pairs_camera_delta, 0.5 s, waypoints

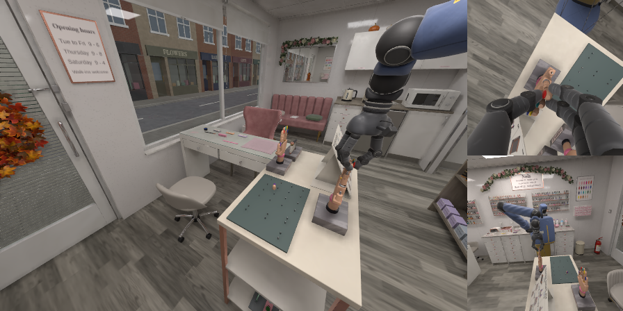R 413 27 540, 0 88 47, -99 -5 10, 7, tips 0 -16 177, 15 15 179, -15 12 178. Camera 1412, 0 -88 -47

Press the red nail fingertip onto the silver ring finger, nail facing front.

position x=+0 y=+2 z=+2 grip=-7 thumb thumb_x=+0 thumb_y=+5 thumb_z=-2 index index_x=+0 index_y=-5 index_z=-2 middle middle_x=+0 middle_y=-2 middle_z=-1
